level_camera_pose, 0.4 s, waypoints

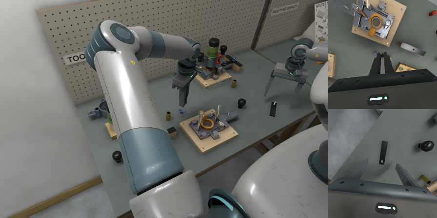R 562 699 775, 0 100 0, -90 1 43, 104. L 86 644 673, 0 100 0, -52 0 -85, 12. Base. Camera 761, 0 71 70, 100 0 0
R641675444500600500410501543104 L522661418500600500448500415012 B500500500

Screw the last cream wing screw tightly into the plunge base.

R640675444 L549662417501600500465500406000
